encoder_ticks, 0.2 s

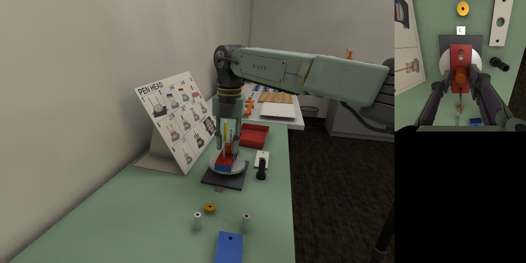R joints -45 106 84 98 74 94 50, 730 -54 898, 0 0 -100, -97 25 0, 35. Torso joints 590. Camera 761 541 1186, 9 -92 -38, -100 -9 -2
1537,3251,2998,3167,2886,3116,2612,35,590

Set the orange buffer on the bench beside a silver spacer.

1538,3251,2999,3166,2886,3117,2612,0,590
